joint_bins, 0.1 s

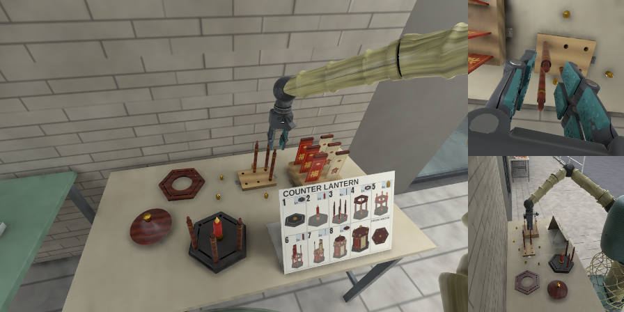R joints 125 31 38 93 -57 -61 40, 814 -218 244, 0 1 -100, 1 100 1, 36. Torso joints 681. Base. Head -3 40. Camera 135 -5 759, 76 -4 -65, -5 -100 0

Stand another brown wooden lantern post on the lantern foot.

127 128 127 128 127 130 128 82 128 128 128 128 128 128
